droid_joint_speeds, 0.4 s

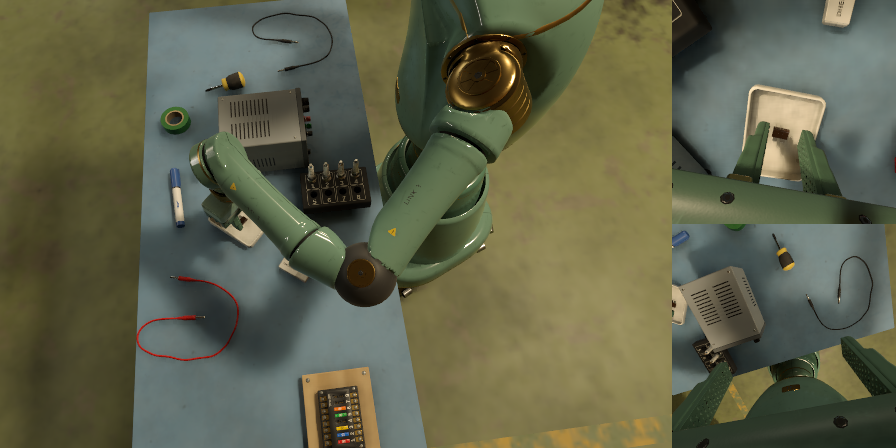R joints 134 18 -95 95 -94 114 -141, 410 -37 1192, 0 0 -100, 0 -100 0, 110. L joints 67 53 -65 104 111 -115 48, 475 289 895, 0 1 -100, 60 80 0, 30. Torso joints 312. Base. Camera 299 686 1759, -1 -40 -92, -100 2 0

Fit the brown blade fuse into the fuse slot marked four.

[0.00, 0.00, 0.00, 0.00, 0.00, 0.00, 0.00, 0.00, -0.13, -0.05, 0.01, -0.08, -0.20, 0.15, -0.14, 0.73, 0.000, 0.000, 0.000, 0.000]
